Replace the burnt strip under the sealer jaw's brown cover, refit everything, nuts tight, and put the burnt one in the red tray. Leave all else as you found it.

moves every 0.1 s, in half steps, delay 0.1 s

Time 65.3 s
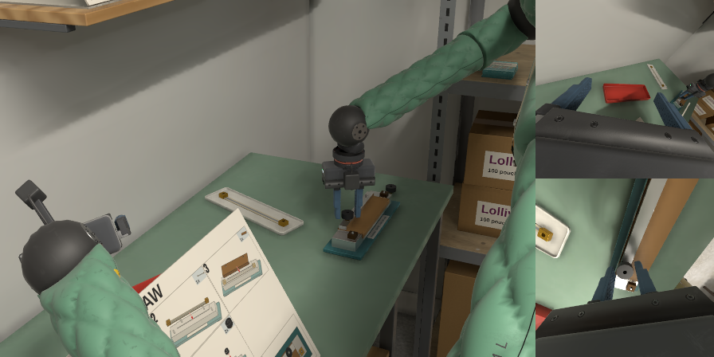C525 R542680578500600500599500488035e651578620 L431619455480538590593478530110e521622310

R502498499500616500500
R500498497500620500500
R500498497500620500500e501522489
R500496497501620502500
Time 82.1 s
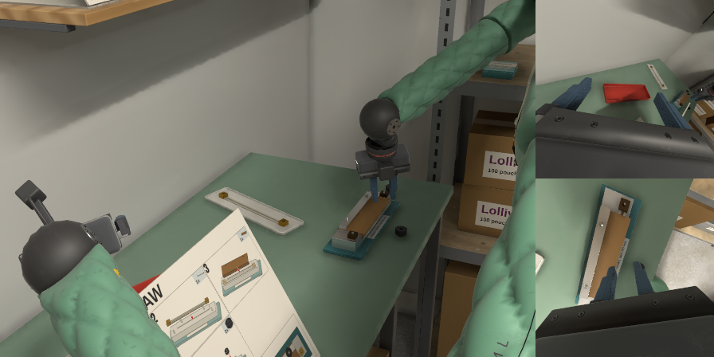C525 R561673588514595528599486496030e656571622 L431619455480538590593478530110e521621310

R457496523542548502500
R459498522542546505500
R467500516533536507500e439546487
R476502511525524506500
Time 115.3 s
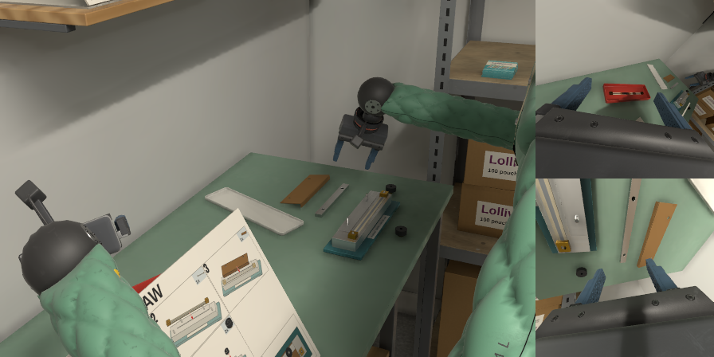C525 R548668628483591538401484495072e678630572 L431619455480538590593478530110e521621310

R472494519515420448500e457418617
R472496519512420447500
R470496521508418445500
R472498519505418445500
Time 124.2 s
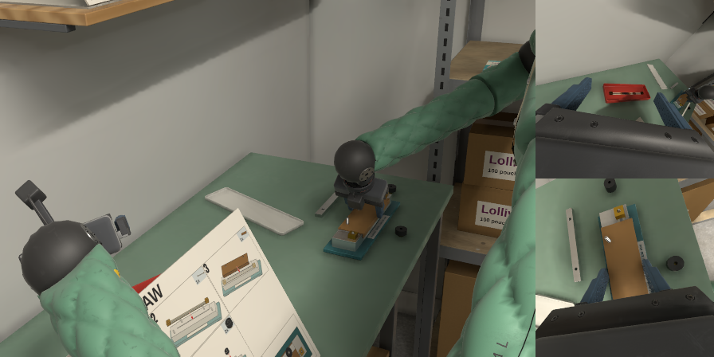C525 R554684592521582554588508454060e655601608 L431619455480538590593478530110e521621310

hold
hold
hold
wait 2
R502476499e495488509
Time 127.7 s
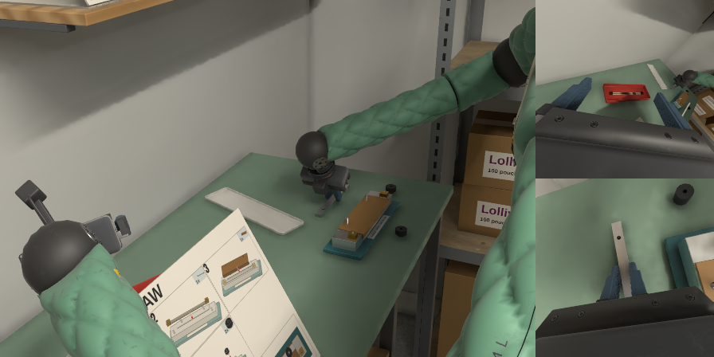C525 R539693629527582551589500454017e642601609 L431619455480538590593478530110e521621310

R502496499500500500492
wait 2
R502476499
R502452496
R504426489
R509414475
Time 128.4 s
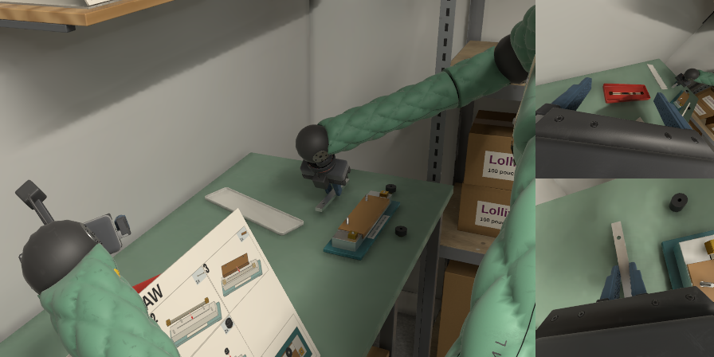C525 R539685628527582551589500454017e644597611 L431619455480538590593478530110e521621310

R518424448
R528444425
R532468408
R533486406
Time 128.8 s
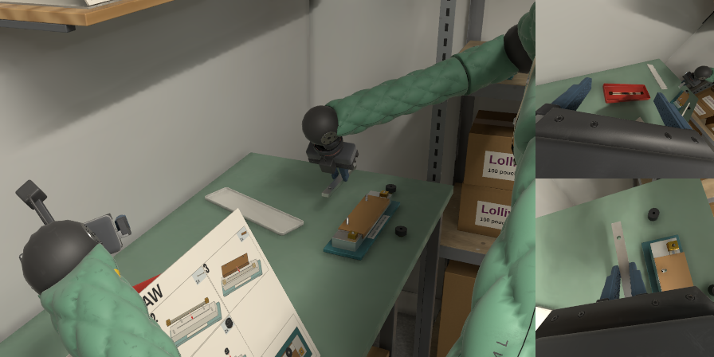C525 R544672614526582551589500454017e649594613 L431619455480538590593478530110e522621310

R531502404500498497500
R531510410
R524518433
R516522459
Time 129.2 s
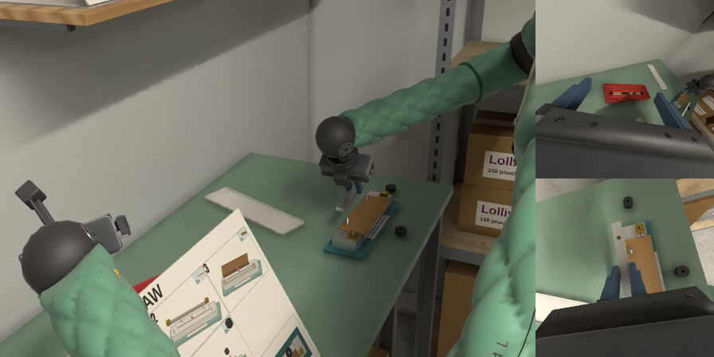C525 R550675597527582551589499455017e650598610 L431619455480538590593478530110e521621310

R507516479
hold
R502498499
hold
hold
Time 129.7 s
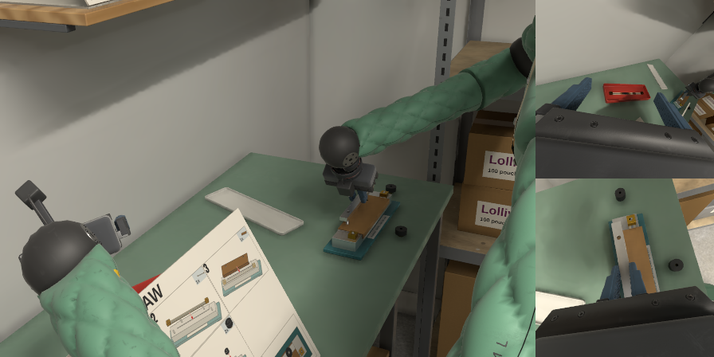C525 R550677594527582551589499455017e650600609 L431619455480538590593478530110e521621310

R502500499
R502502499501502502500
R502506499
R503506500
R503508500
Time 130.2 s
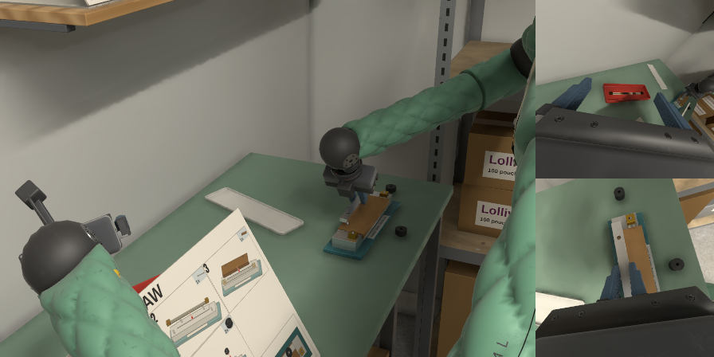C525 R550678594527582551589500454017e650600609 L431619455480538590593478530110e521621310

R502508499
R502510499
R502508499
R502508499
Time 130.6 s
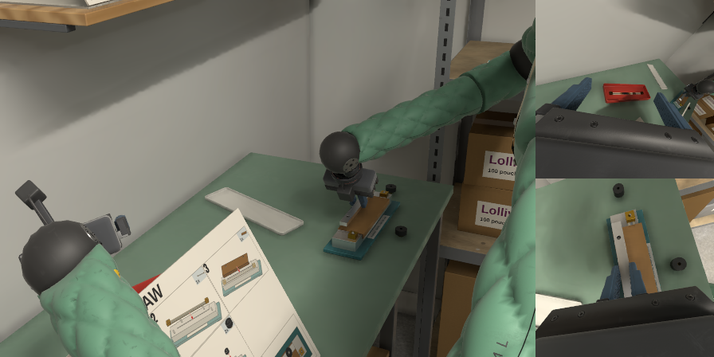C525 R550681595527581551589500454017e650601608 L431619455480538590593478530110e521621310

R502508499
hold
hold
hold
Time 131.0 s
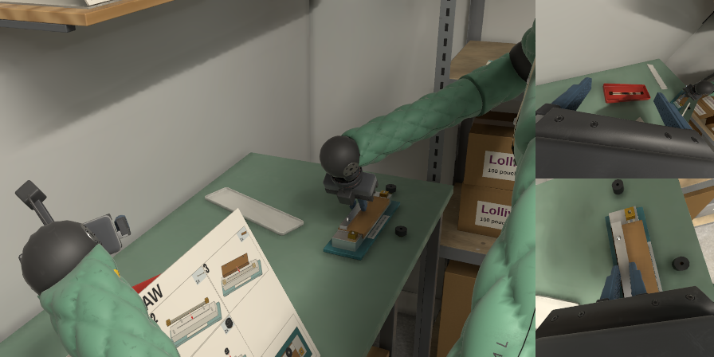C525 R550682595527582551589500454017e650602608 L431619455480538590593478530110e521621310

R502498499500500500513
hold
hold
hold
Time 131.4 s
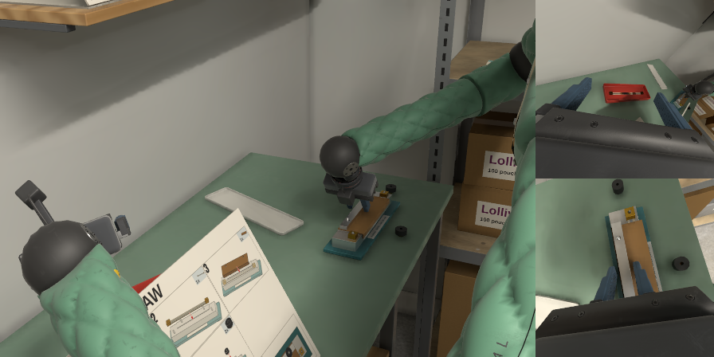C525 R550682594527582551589500454030e650602608 L431619455480538590593478530110e521621310

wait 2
R502476499500500500511
R503456498497498500500
R515450490485486497500
R534460481471470495500
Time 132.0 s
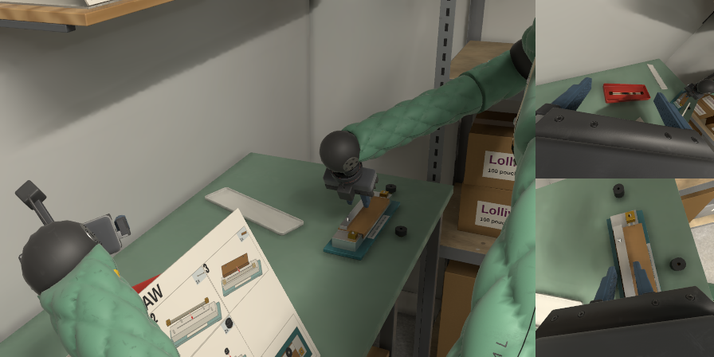C525 R551677594526582550590499455040e652598610 L431619455480538590593478530110e521621310

R544474475463460496500
R546488474461456495500
R545498473460454498500
R545502473460452501500
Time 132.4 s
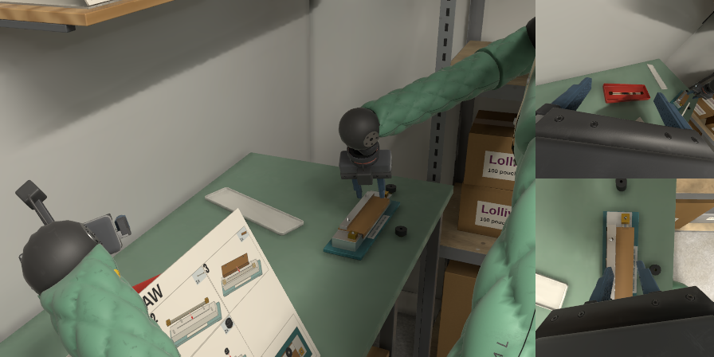C525 R559673589517592534598487485041e663584615 L431618455480538590593478530110e521621310

R543504471462452504500
R546508471464452506500
R545518470466452509500
R540528474470454511500
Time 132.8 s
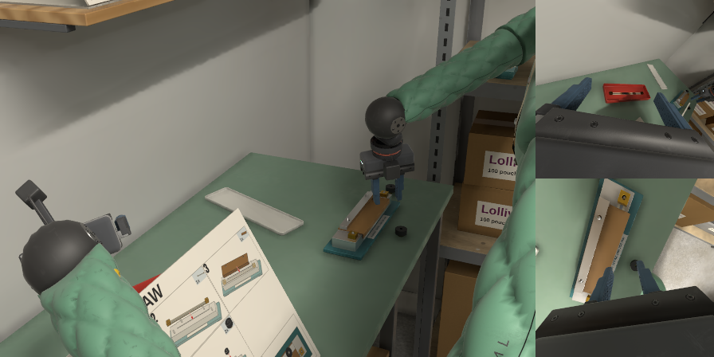C525 R568674584506599513597491522041e674569618 L431619455480538590593478530110e521621310

R531540481479466509500
R519542488487480505500
R509526493
hold
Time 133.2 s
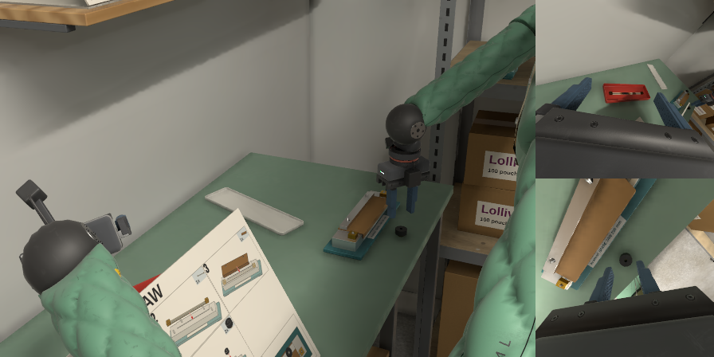C525 R573683580500600500591500543041e677567618 L431619455480538590593478530110e521621310

R502498499500500500500
R500498497
R500500497
R500510497
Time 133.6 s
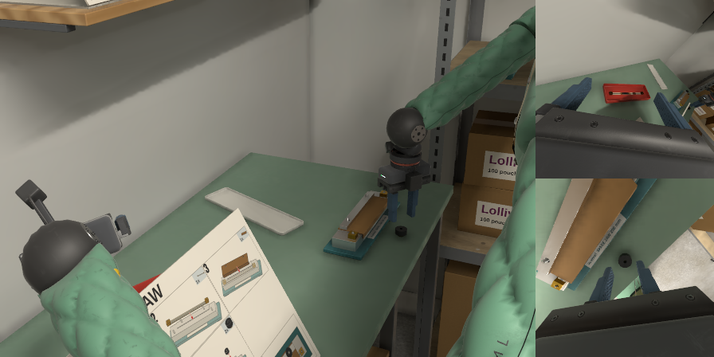C525 R573683580500600500590500543041e677567618 L431619455480538590593478530110e521621310

R502522499
R502532499
R502536499
R502532499
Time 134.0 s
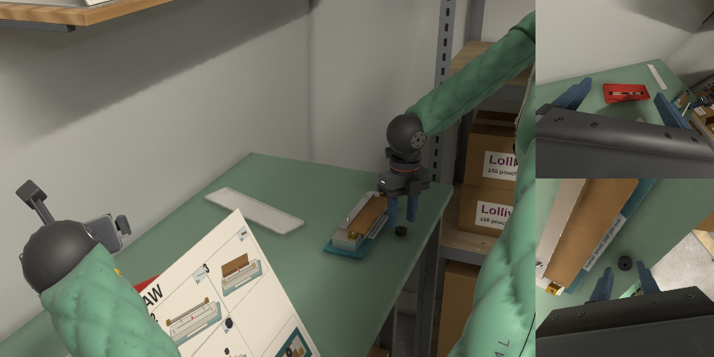C525 R573689580500600500591500543041e676571617 L431619455480538590593478530110e521621310

R503522498
R502510499
hold
hold
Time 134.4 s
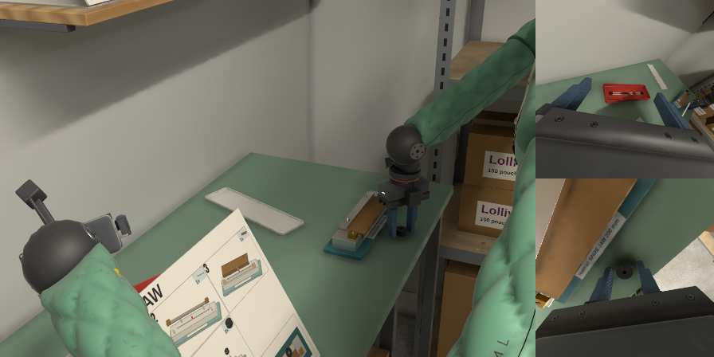C525 R573693581500600500590500543041e675573616 L431619455480538590593478530110e521621310

R500496497500500500482
hold
hold
hold
hold
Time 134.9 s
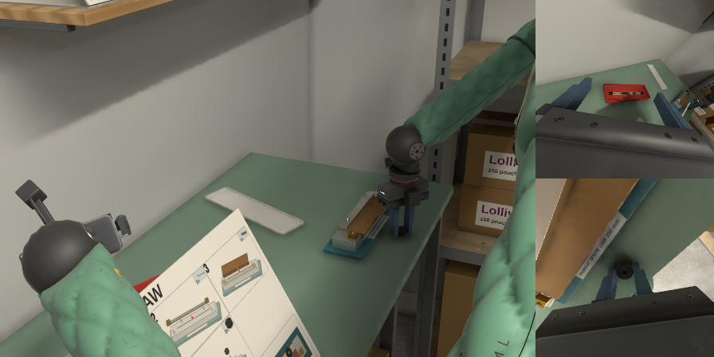C525 R573693580500600499590500543027e675573616 L431619455480538590593478530110e521621310

hold
R502498499501500502495
hold
hold
hold
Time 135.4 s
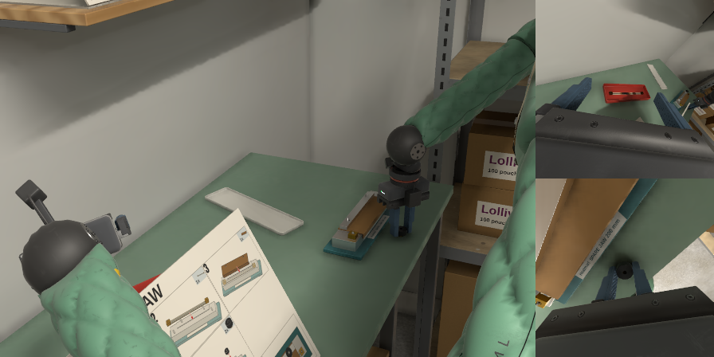C525 R573693580499600500590501543027e675573616 L431619455480538590593478530110e521621310

hold
R502476499
R500452497500498500500
R488424497500488500500
R472412494500474500500
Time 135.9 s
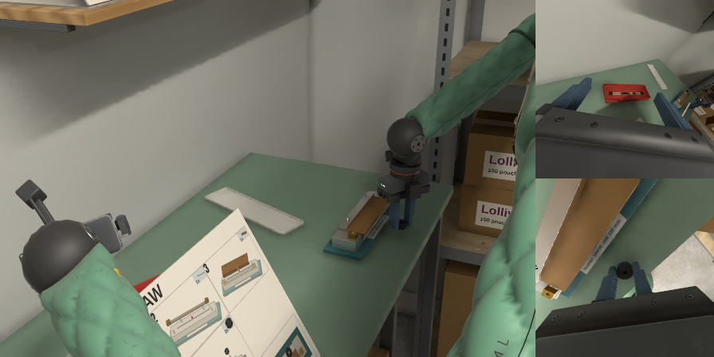C525 R572685580499600500589501546027e676568618 L431619455480538590593478530110e521621310

R449424494500454500500
R433450492502438499500
R421474491502430499500
R420490492500428500500
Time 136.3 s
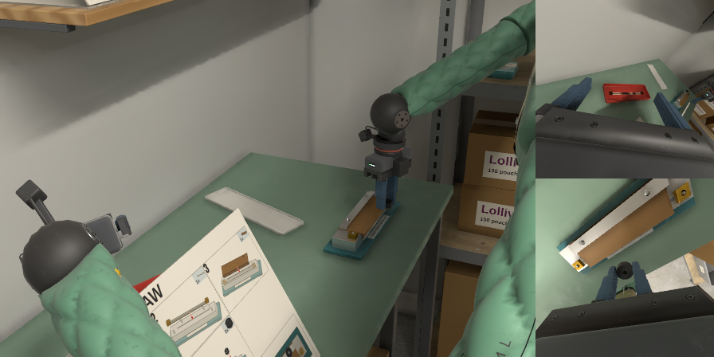C525 R559673579500600500564500577027e669571619 L431619455480538590593478530110e521621310

R421500493500428500500
R428506493500434500500
R444514493501448502500
R462520494501464502500
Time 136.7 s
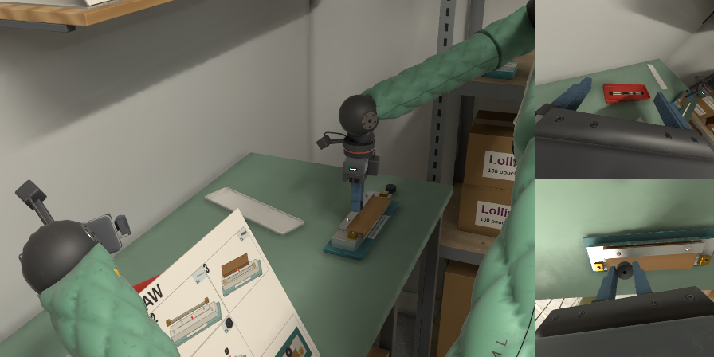C525 R544675578500600500523500597027e657580618 L431619455480538590593478530110e521621310

R482514496501482502500
R496504498500494500500
hold
hold
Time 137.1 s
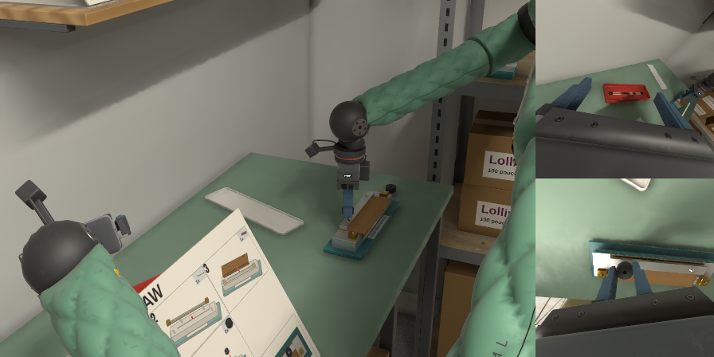C525 R542677578500600500515500599027e655582618 L431619455480538590593478530110e521621310

R502500499
R502504499
R502508499
R502508499
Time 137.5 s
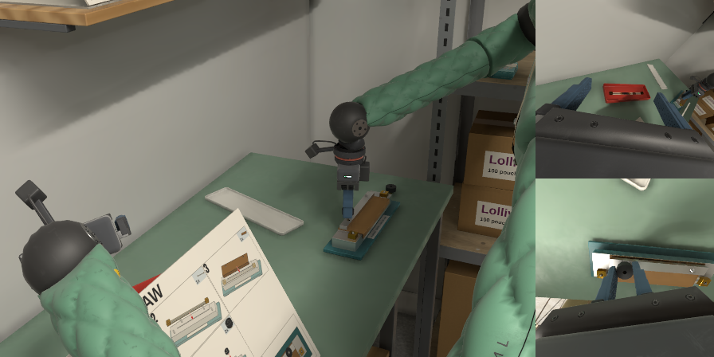C525 R542679578500600500515500599027e655583618 L431619455480538590593478530110e521621310

R502506499
R502504499
hold
hold
R502500499500534500500
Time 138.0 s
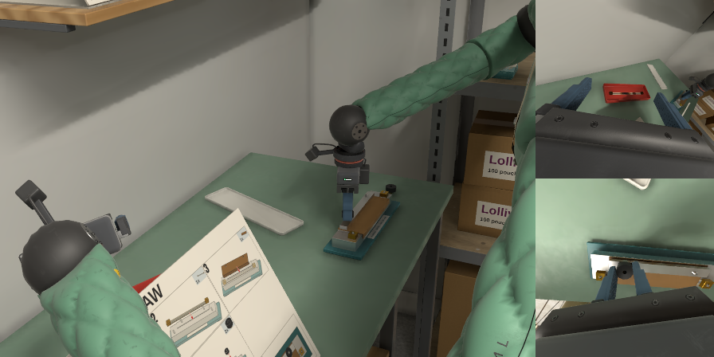C525 R542680578500600500515500599027e655583617 L431619455480538590593478530110e521621310

R502500499500570500500
R502500499500598500500
R502500499500610500500
R502500499500618500500
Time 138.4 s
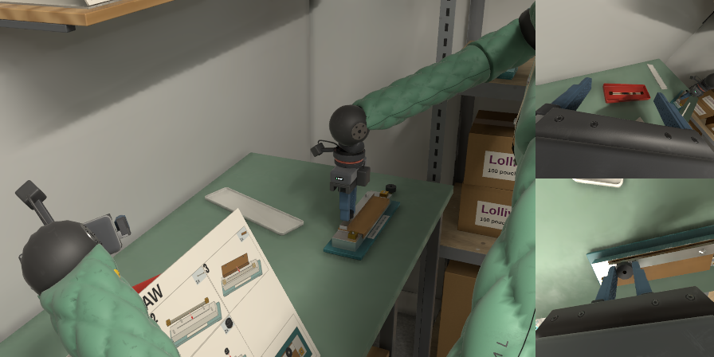C525 R542680578500600500562500579027e657587615 L431619455480538590593478530110e521621310

R502500499500620500500
R500500497500618500500
R500500497500620500500
R502500499500622500500
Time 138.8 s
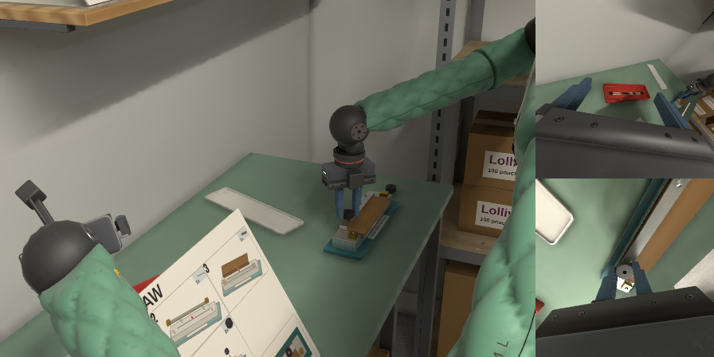C525 R542680578500600500600500506027e659592612 L431619455480538590593478530110e521621310

R502500499500624500500
R502500499500626500500
R502500499500624500500
R502500499500626500500
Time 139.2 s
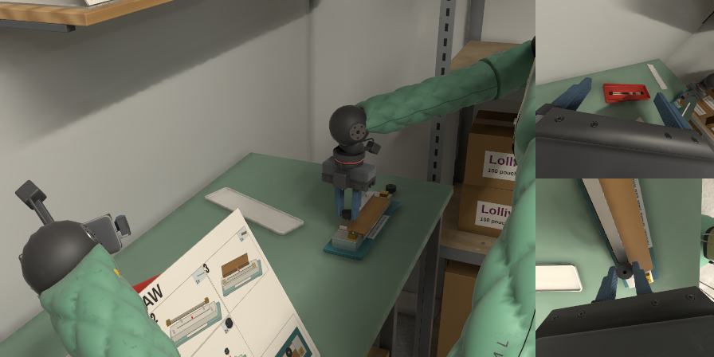C525 R542680578500600500569500427027e662600606 L431619455480538590593478530110e521621310

R502500499498626501500
R502500499498622501500
R502500499500626500500
R502500499500626500500
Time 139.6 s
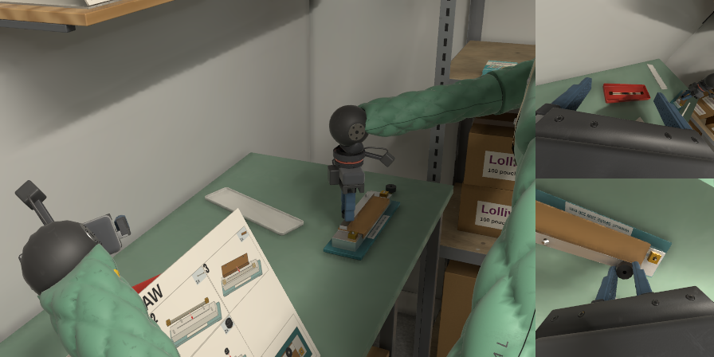C525 R542680578500600500486500401027e666610598 L431619455480538590593478530110e521621310

R502500499498624501500
R502500499498626501500
R502500499500626500500
R502500499500626500500
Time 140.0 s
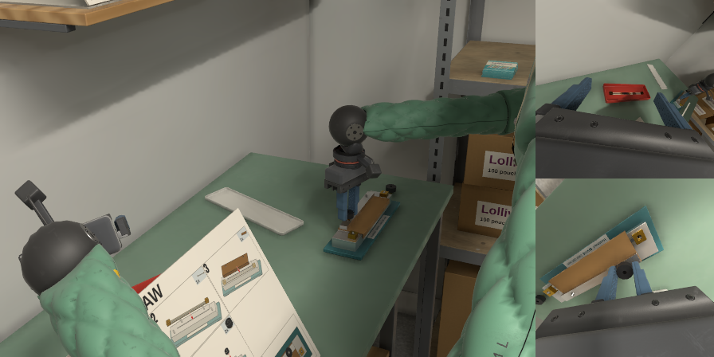C525 R542680578500600500415500448027e668624584 L431619455480538590593478530110e521621310

R502500499498624501500
R502500499500624503500
R502500499500626500500
R502500499500604500500
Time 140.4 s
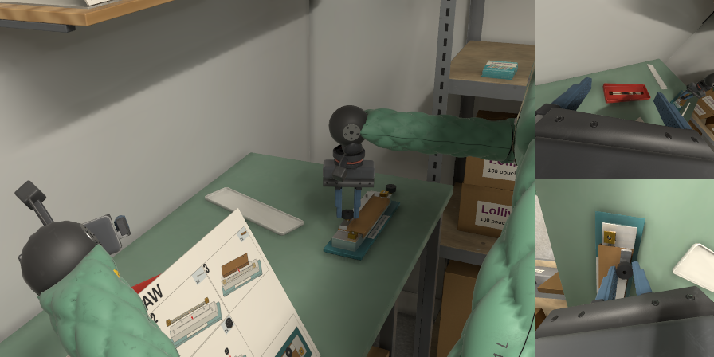C525 R542680578500600500406500533027e666640562 L431619455480538590593478530110e521621310

R502500499498574501500
R502500499498544501500
hold
hold
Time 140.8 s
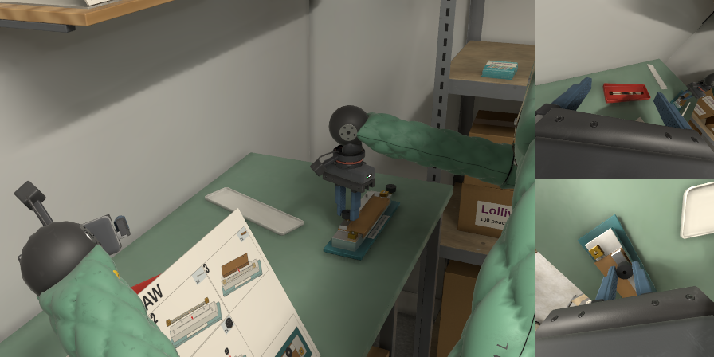C525 R542680578500600500431500572027e663647551 L431619455480538590593478530110e521621310

hold
R503498500
hold
hold
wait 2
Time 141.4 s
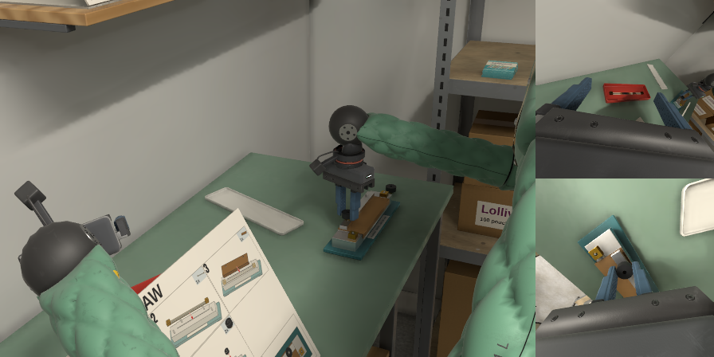C525 R542680578500600500431500572027e663647551 L431619455480538590593478530110e521621310

R502498499500500500510
R502498499500500500508
hold
hold
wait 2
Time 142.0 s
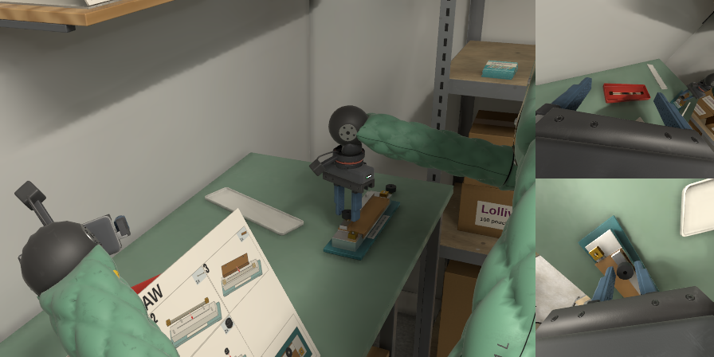C525 R542680578500600500431500572035e663647551 L431619455480538590593478530110e521621310

hold
hold
hold
R502498503
R504500505
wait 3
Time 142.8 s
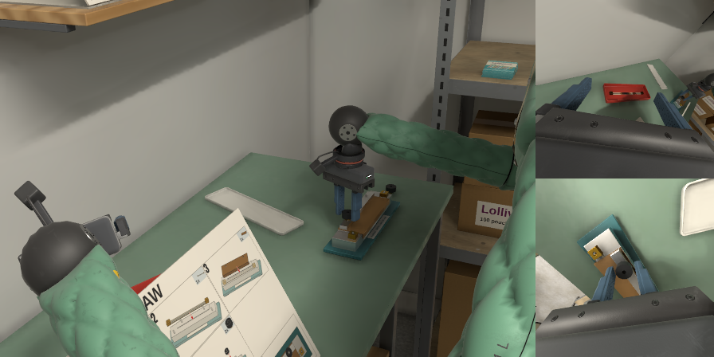C525 R542680578500600500431500572035e663647551 L431619455480538590593478530110e521621310

R502498499500466500500
R502500499500430500500
R503500500498404501500
R503500500498390501500e516430607
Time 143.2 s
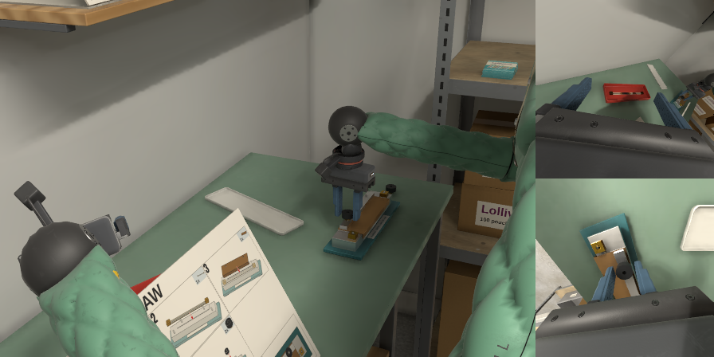C525 R542680578501600500408500539035e666640563 L431619455480538590593478530110e521621310

R503496500498380501500
R503496500498378501500
R502498499498380501500
R502496499500378500500
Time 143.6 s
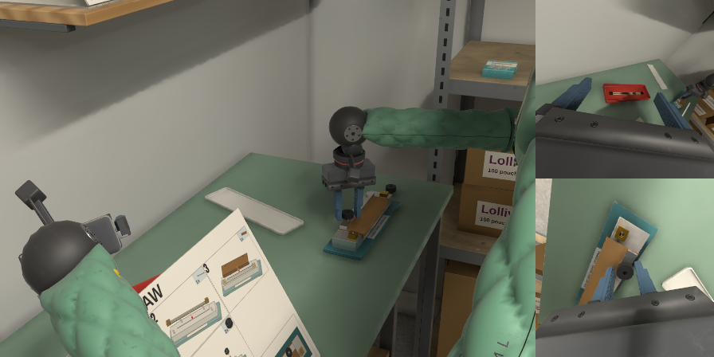C525 R542681578500600500411500455035e668624584 L431619455480538590593478530110e521621310

R502496499500380500500
R502496499498382501500
R502496499498380501500
R502496499500380500500
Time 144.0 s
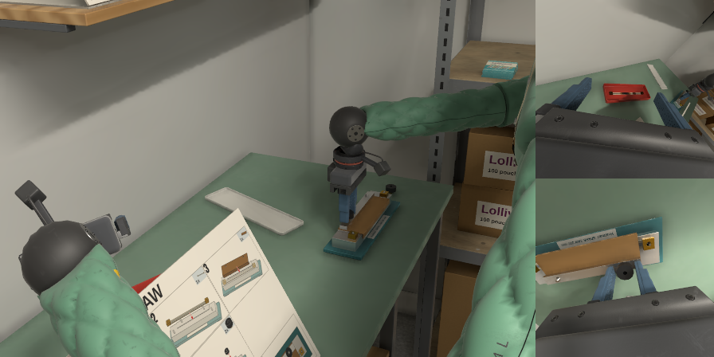C525 R542680578500600500477500403035e666610598 L431619455480538590593478530110e521621310

R502496499500380500500
R502496499500380500500
R502496499500382500500
R502496499500378500500
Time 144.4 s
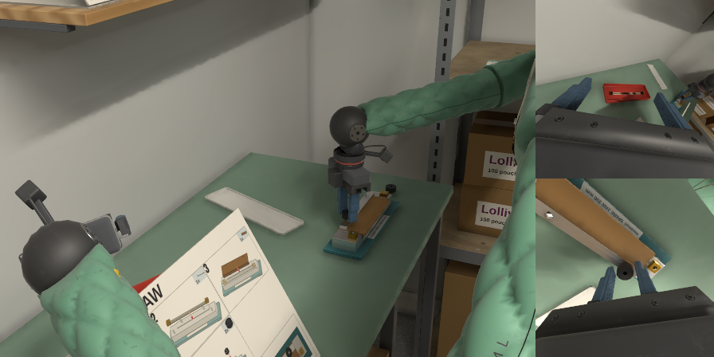C525 R542680578500600501558501419035e662599607 L431619455480538590593478530110e521621310

R502496499500378500500
R502496499500382500500
R502496499500380500500
R502498499500378500500
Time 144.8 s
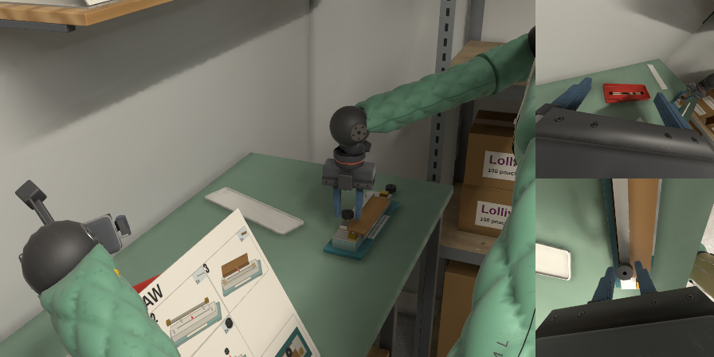C525 R542680578500600500600500492035e659591612 L431619455480538590593478530110e521621310

R503498498500380500500
R502496499500382500500
R500496497500382500500
R502496499500384500500
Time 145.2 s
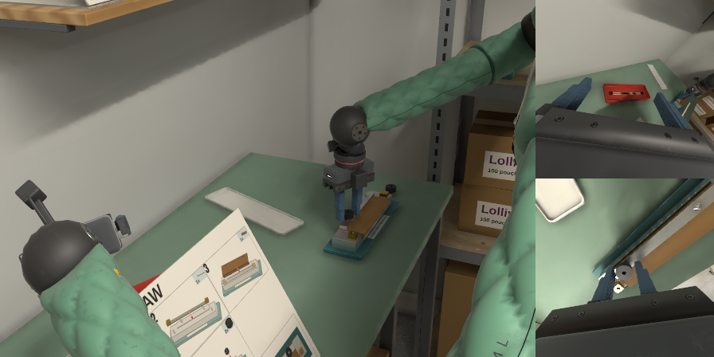C525 R542680578500600500571500570035e656586616 L431619455480538590593478530110e521621310

R502496499500406500500
R502496499500440500488
R503498498500470500500
R502498499500490500500
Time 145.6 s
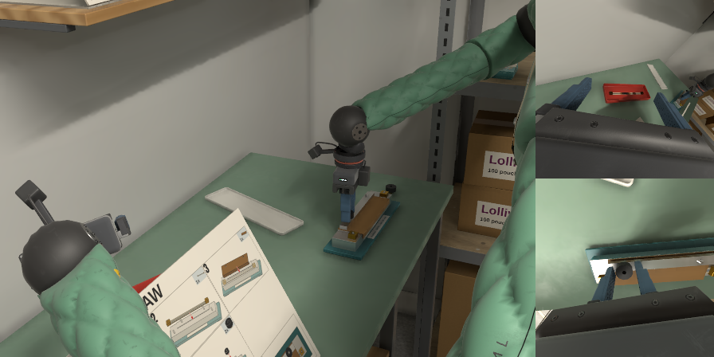C525 R542680578500600500529500596027e654583618 L431619455480538590593478530110e521621310

hold
hold
R502498499500500500495
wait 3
R503498500500534500500
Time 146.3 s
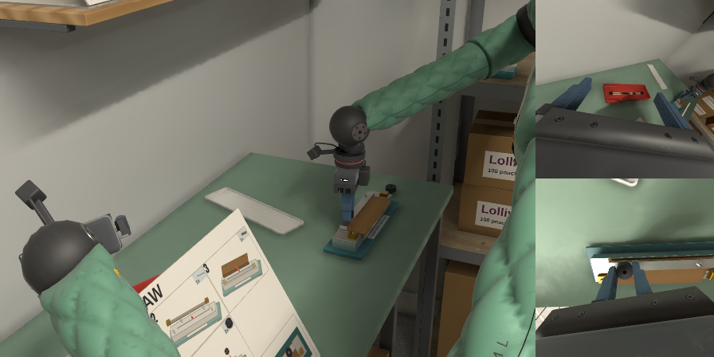C525 R542680578500600500528500596027e654583618 L431619455480538590593478530110e521621310

R503498500500570500500
R503498500500600500500
R503498500500614500500
R501498502500620500500
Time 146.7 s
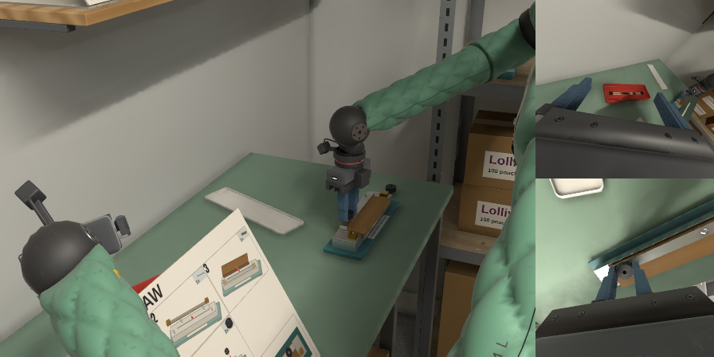C525 R542680578500600500580500560027e656586616 L431619455480538590593478530110e521621310

R501498502500618500500e510540477
R501498502500618500500
R503498500500622500500
R503498500500624500500
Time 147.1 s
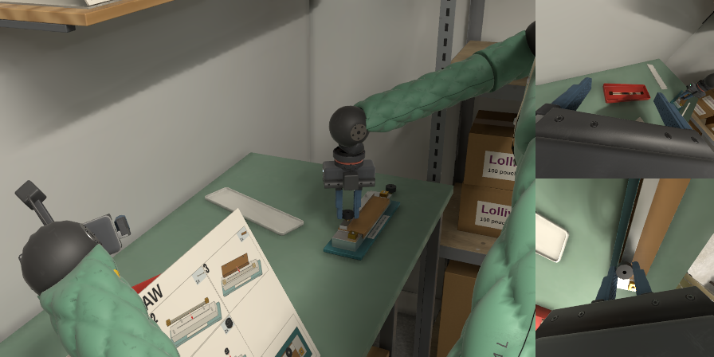C525 R542680578500600500598500480027e660593611 L431619455480538590593478530110e521621310

R503498500500622500500
R503498500500620500500
R503498500500622500500
R503498500500620500500
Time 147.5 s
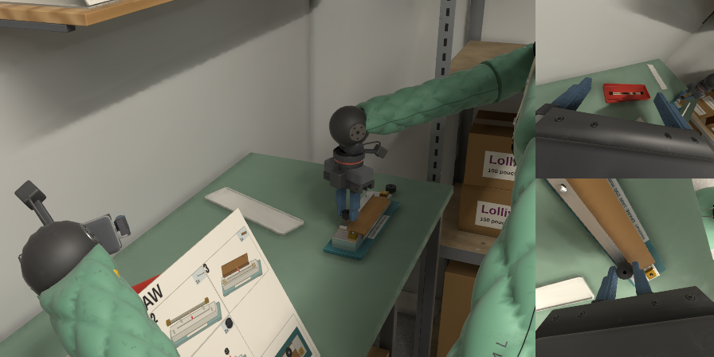C525 R542680578500600500546500411027e663601606 L431619455480538590593478530110e521621310

R503498500500618500500
R503498500500620500500
R503498500500620500500
R503498500498622501500
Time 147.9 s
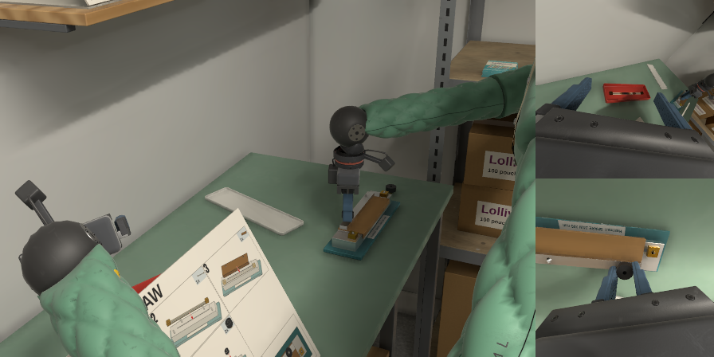C525 R542680578500600500464500407027e666611597 L431619455480538590593478530110e521621310

R502498499498622501500
R503498500498620501500e501576423
R503498500498620501500
R503498500498622501500
